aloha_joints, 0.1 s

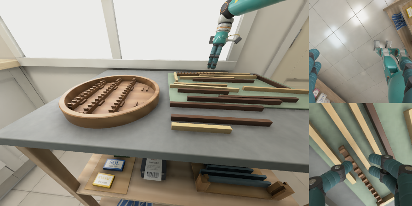R joints 42 91 -43 49 -71 91 47, 344 -681 71, -4 20 -98, -20 96 20, 26, tips 0 -22 145, 12 21 147, -12 21 147. L joints 61 101 -18 110 -64 114 -52, 320 403 313, 0 -1 -100, 0 -100 1, 126, tips 0 75 145, 12 -74 147, -12 -74 147. Torso joints 481. Base. Head -46 33. Camera 170 -64 196, 59 -61 -54, -72 -70 0
[1.064, 1.759, -0.312, 1.921, -1.120, 1.998, -0.913, 1.00, 0.000, 0.075, 0.145, 0.012, -0.074, 0.147, -0.012, -0.074, 0.147, 0.731, 1.588, -0.755, 0.855, -1.238, 1.586, 0.822, 0.20, 0.000, -0.022, 0.145, 0.012, 0.021, 0.147, -0.012, 0.021, 0.147, 0.481, 0.000, 0.000, 0.000, -0.800, 0.567]

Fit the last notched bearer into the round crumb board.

[1.063, 1.761, -0.312, 1.922, -1.118, 1.997, -0.914, 1.00, 0.000, 0.075, 0.145, 0.012, -0.074, 0.147, -0.012, -0.074, 0.147, 0.809, 1.564, -0.772, 0.993, -1.379, 1.530, 0.740, 0.14, 0.000, -0.015, 0.143, 0.012, 0.015, 0.145, -0.012, 0.015, 0.145, 0.480, 0.000, 0.000, 0.000, -0.799, 0.567]
